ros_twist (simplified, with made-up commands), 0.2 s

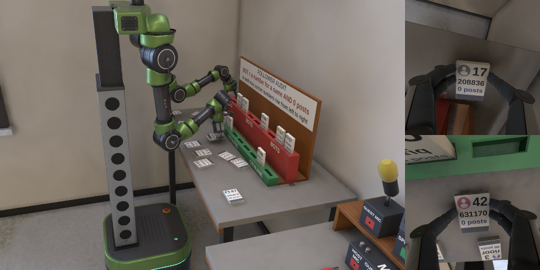R 413 -36 32, 1 1 -100, 0 -100 -1, 52, tips 0 -34 145, 12 36 146, -12 36 146. L 647 396 37, 1 2 -100, 99 11 1, 52, tips 0 34 145, 12 -35 147, -12 -35 146. Base. Camera -157 -1624 824, 26 86 -43, 96 -29 1

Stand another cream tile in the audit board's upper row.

right_twist: {linear: {x: 0.045, y: -0.016, z: 0.210}, angular: {x: 0.32, y: -0.66, z: 0.21}}
right_gripper: {position: 0.038}
right_thumb: {thumb_x: 0.000, thumb_y: -0.008, thumb_z: 0.006}
right_index: {index_x: 0.000, index_y: 0.000, index_z: 0.000}
right_middle: {middle_x: 0.000, middle_y: 0.000, middle_z: 0.000}
left_twist: {linear: {x: -0.055, y: 0.049, z: 0.262}, angular: {x: 0.66, y: -0.55, z: -0.65}}
left_gripper: {position: 0.038}
left_thumb: {thumb_x: 0.000, thumb_y: 0.010, thumb_z: 0.003}
left_index: {index_x: 0.000, index_y: 0.000, index_z: 0.000}
left_middle: {middle_x: 0.000, middle_y: 0.000, middle_z: 0.000}
cmd_vel: {linear: {x: 0.000, y: 0.000}, angular: {z: 0.00}}
